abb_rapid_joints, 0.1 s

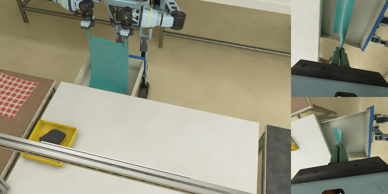R joints 137 39 -93 113 -81 90 -16, 473 -155 1079, 20 0 -98, -98 2 -20, 3. L joints 127 30 -84 109 92 -96 -12, 475 96 1062, 20 -1 -98, -98 2 -20, 4. Torso joints 420. Base. Camera 1906 535 2446, -60 -13 -79, -22 97 1
T_ROB_R: MoveAbsJ [136.7,39.3,-92.8,112.5,-81.4,90.4,-16.0], vmax, fine, tool0;
T_ROB_R: g_MoveTo 2.6;
T_ROB_L: MoveAbsJ [126.7,29.8,-83.8,109.2,92.3,-95.5,-11.7], vmax, fine, tool0;
T_ROB_L: g_MoveTo 4.0;
Set_torso [420.3];
Set_base [0.0,0.0,0.0];

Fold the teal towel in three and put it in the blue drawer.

T_ROB_R: MoveAbsJ [135.5,41.1,-93.5,119.2,-76.6,90.1,-11.2], vmax, fine, tool0;
T_ROB_R: g_MoveTo 0.0;
T_ROB_L: MoveAbsJ [124.8,31.2,-84.1,115.8,97.3,-95.5,-6.0], vmax, fine, tool0;
T_ROB_L: g_MoveTo 0.0;
Set_base [0.0,0.2,0.0];
